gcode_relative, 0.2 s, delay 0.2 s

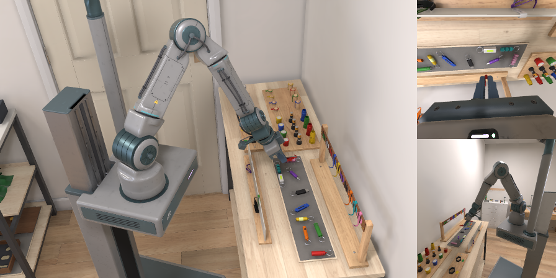R 466 296 138, 42 25 -87, -45 89 4, 6. Base. Camera 685 -926 1218, -30 73 -62, 94 32 -7

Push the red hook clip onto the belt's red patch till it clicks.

G91 G1 X6.5 Y2.8 Z7.3 A-5.3 B-1.3 C4.4 S6.3
